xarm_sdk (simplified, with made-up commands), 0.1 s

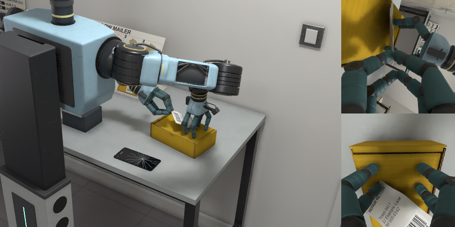R 467 -228 81, 2 0 -100, -100 8 -2, 55, tips 19 -36 131, 19 35 131, -19 36 131, -19 -36 131. L 436 -121 141, 14 -90 -41, 29 -36 88, 0, tips 19 -1 129, 19 -12 129, -19 -6 130, -19 4 131. Base. Camera -812 -961 986, 72 48 -50, 58 -82 5
right.set_servo_cartesian([467.1, -227.8, 80.5, -179.0, 0.1, -94.8])
right.set_gripper_position(421)
right.move_thumb(18.7, -36.1, 131.0)
right.move_index(18.6, 35.5, 131.4)
right.move_middle(-18.6, 35.5, 130.9)
right.move_ring(-18.6, -35.7, 130.9)
left.set_servo_cartesian([436.0, -120.6, 141.3, 115.1, 12.3, 14.7])
left.set_gripper_position(0)
left.move_thumb(18.6, -1.5, 128.9)
left.move_index(18.6, -12.5, 129.3)
left.move_middle(-18.6, -6.4, 130.4)
left.move_ring(-18.6, 3.8, 130.6)
base.move(0.0, 0.0, 0.0)

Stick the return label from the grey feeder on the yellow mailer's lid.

right.set_servo_cartesian([466.5, -227.9, 85.8, -179.8, 0.2, -94.6])
right.set_gripper_position(441)
right.move_thumb(18.5, -38.0, 131.0)
right.move_index(18.6, 35.8, 131.5)
right.move_middle(-18.6, 35.9, 130.9)
right.move_ring(-18.6, -33.8, 130.9)
left.set_servo_cartesian([436.7, -120.8, 140.8, 115.3, 12.5, 15.0])
left.move_thumb(18.0, -12.8, 122.1)
left.move_index(18.6, 6.8, 120.1)
left.move_middle(-18.6, 17.0, 116.5)
left.move_ring(-18.6, -19.8, 115.8)
base.move(0.2, -0.1, 0.0)
